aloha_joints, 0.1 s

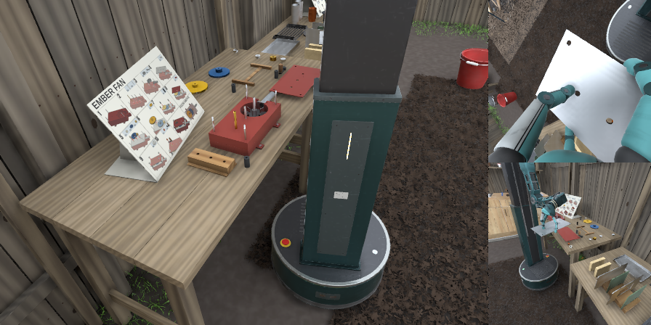R joints -11 6 101 -71 -107 -102, 404 -102 1004, -1 -45 -89, 0 89 -45, 106, tips 0 1 153, 80 46 143, -78 45 144. Torso joints 835. Base. Camera -1057 129 1543, 75 17 -64, 17 -98 -6
[-0.199, 0.109, 1.764, -1.234, -1.875, -1.785, 0.72, 0.000, 0.001, 0.153, 0.080, 0.046, 0.143, -0.078, 0.045, 0.144, 0.835, 0.000, 0.000, 0.000]

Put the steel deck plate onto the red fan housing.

[-0.191, 0.109, 1.793, -1.214, -1.883, -1.807, 0.61, 0.000, 0.003, 0.152, 0.006, 0.004, 0.098, -0.007, 0.004, 0.098, 0.835, -0.009, 0.000, 0.025]
